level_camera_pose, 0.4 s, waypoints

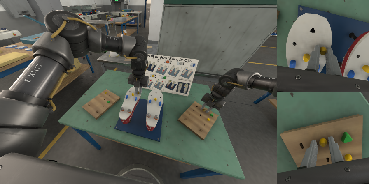R 478 558 381, 0 100 0, 65 0 -76, 25. L 1 427 430, 1 100 0, 96 0 -27, 14. Base. Camera 591, 0 71 71, 100 0 0
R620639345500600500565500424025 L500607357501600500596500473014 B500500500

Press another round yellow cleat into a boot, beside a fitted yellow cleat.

R620640345 L500610357500600500596500473000
